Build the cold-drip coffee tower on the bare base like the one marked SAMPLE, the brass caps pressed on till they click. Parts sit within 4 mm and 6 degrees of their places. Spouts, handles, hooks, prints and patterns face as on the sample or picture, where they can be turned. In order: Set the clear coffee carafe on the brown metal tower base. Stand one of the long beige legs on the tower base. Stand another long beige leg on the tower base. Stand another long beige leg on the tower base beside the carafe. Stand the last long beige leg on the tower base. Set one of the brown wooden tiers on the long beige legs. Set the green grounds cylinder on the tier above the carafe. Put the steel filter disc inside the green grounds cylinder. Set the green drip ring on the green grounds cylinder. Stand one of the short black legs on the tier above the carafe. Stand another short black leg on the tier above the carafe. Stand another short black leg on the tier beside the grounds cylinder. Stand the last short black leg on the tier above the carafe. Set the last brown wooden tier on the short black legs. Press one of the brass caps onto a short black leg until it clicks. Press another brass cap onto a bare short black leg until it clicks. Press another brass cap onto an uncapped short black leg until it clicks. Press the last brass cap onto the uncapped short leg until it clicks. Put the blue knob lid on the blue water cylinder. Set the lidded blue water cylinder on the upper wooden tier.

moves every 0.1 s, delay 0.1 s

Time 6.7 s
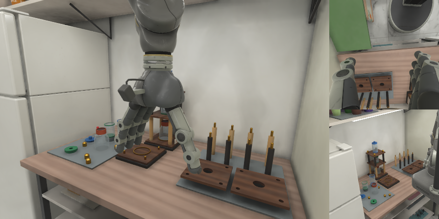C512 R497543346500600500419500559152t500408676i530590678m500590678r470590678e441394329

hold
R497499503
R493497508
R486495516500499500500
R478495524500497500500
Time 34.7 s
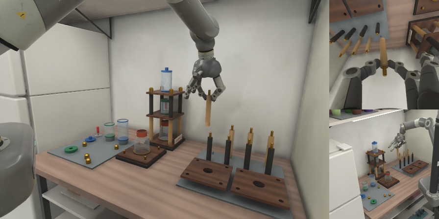C512 R548526449521592534423493564015t500480675i530600675m500517677r470599675e475439352

R452498479499496500500
R449503490499496500500
R449509502499496501500
R450513512499496501500
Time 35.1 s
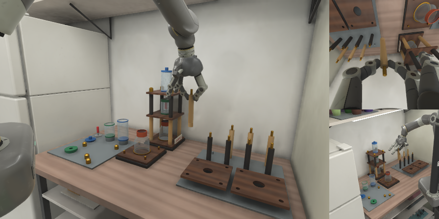C512 R526526442519592535419494559015t500480675i530599675m500517677r470599675e463426343

R454517521500496501500
R457520526500496501500
R461525528499496501500
R466528529500496500500
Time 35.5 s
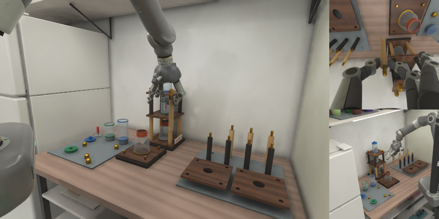C512 R506534453516592536416493554015t500480675i530599675m500517677r470599675e458424347

R471533526500497500500
R478536519500497500500
R487532511
R495524504501499500500
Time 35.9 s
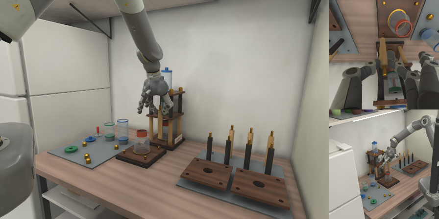C512 R495549463514592536413494550015t500480675i530599675m500517677r470599675e459430359

R498515500
R500508499
R500503500
hold
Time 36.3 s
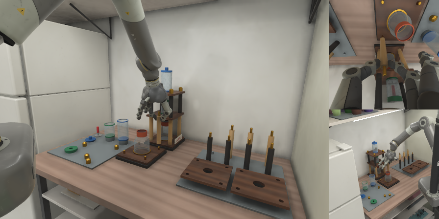C512 R494555464514592537413494549015t500480675i530599675m500517677r470599675e460433362

hold
R500500499
R500502499
R500504500
R501505500500500501500
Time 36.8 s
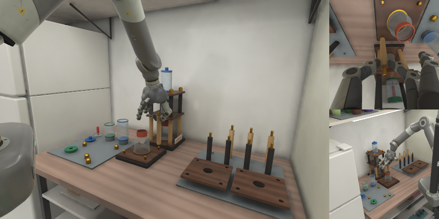C512 R494556464514592537413493549015t500480675i530599675m500517677r470599675e460433362

R501505500
R501505499
R500505500
R499505500
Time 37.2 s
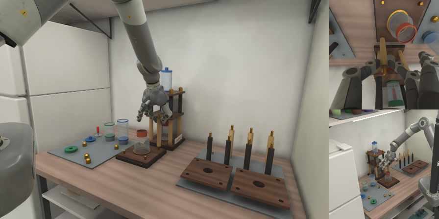C512 R495558464513592537413493549015t500480675i530599675m500517677r470599675e462434363

R500505500
R500505500
R500505500
R500506499
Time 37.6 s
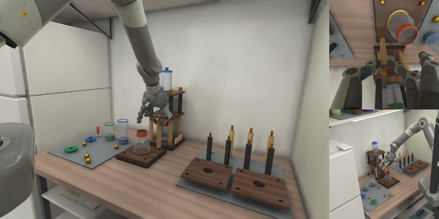C512 R494560464513592537413493549015t500480675i530599675m500518677r470599675e462435364

R500507499
R500508499
R500509499
R500510500
